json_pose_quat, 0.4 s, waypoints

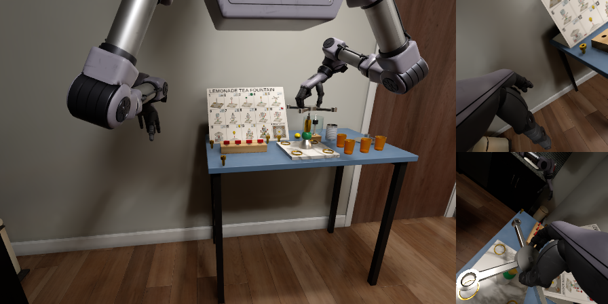R 376 -312 207, -3 0 -100, 2 100 0, 52, tips 15 12 124, 23 79 125, 5 79 126, -12 43 55, -28 39 51. L 346 344 125, 0 0 -100, -100 0 0, 96, tips 15 12 123, 26 -105 124, 5 -106 125, -16 -106 122, -40 -102 103. Base. Camera -581 175 361, 93 -13 -33, -14 -99 -1
{"right": {"position": [0.376, -0.312, 0.207], "rotation": [0.013, -0.011, -1.000, -0.001], "gripper": 0.052, "thumb": [0.015, 0.012, 0.124], "index": [0.023, 0.079, 0.125], "middle": [0.005, 0.079, 0.126], "ring": [-0.012, 0.043, 0.055], "little": [-0.028, 0.039, 0.051]}, "left": {"position": [0.346, 0.344, 0.125], "rotation": [0.000, -0.707, 0.707, 0.000], "gripper": 0.096, "thumb": [0.015, 0.012, 0.123], "index": [0.026, -0.105, 0.124], "middle": [0.005, -0.106, 0.125], "ring": [-0.016, -0.106, 0.122], "little": [-0.040, -0.102, 0.103]}, "base": [0.000, 0.000, 0.000]}

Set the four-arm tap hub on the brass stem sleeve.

{"right": {"position": [0.376, -0.312, 0.201], "gripper": 0.038, "thumb": [0.017, 0.041, 0.119], "index": [0.022, 0.065, 0.123], "middle": [0.005, 0.062, 0.121], "ring": [-0.012, 0.042, 0.056], "little": [-0.027, 0.040, 0.051]}, "base": [0.000, -0.001, 0.000]}
